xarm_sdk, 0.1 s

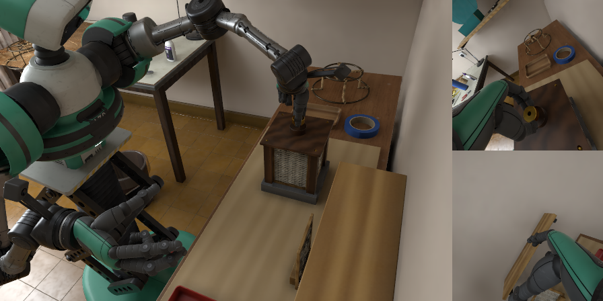R 510 -257 1143, 66 74 9, 75 -66 -10, 96, tips 15 -12 123, 23 106 124, 6 106 125, -10 40 67, -22 39 60. L 584 220 1032, 1 0 -100, 23 -97 0, 26, tips 14 -25 124, 24 -66 125, 6 -66 125, -10 -42 57, -22 -41 52. Base. Camera 771 -498 1533, -39 67 -63, 90 43 -10
right.set_servo_cartesian([509.9, -257.0, 1143.3, -49.2, -82.4, -82.2])
right.set_gripper_position(850)
right.move_thumb(15.1, -12.3, 123.0)
right.move_index(23.2, 105.5, 124.3)
right.move_middle(6.1, 106.3, 125.3)
right.move_ring(-9.7, 39.8, 66.7)
right.move_little(-21.7, 39.3, 60.1)
left.set_servo_cartesian([584.4, 219.7, 1032.4, 179.9, -0.6, 13.1])
left.set_gripper_position(234)
left.move_thumb(14.0, -24.8, 124.5)
left.move_index(24.2, -66.1, 125.1)
left.move_middle(6.3, -66.3, 125.5)
left.move_ring(-9.8, -42.3, 57.1)
left.move_little(-22.1, -41.4, 51.8)
base.move(0.0, 0.0, 0.0)

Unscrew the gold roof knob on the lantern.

right.set_servo_cartesian([509.4, -256.2, 1143.7, -48.8, -82.4, -82.6])
right.move_thumb(14.9, -12.0, 123.1)
right.move_index(23.1, 105.6, 124.2)
right.move_middle(5.9, 106.3, 125.3)
right.move_ring(-9.7, 39.8, 66.5)
right.move_little(-21.3, 40.0, 60.8)
left.set_servo_cartesian([584.4, 219.6, 1031.8, 179.6, -0.3, 13.7])
left.set_gripper_position(260)
left.move_thumb(14.3, -23.6, 124.3)
left.move_index(24.2, -68.1, 125.1)
left.move_middle(6.3, -67.2, 125.3)
left.move_ring(-9.9, -41.1, 57.5)
left.move_little(-21.8, -41.4, 53.1)
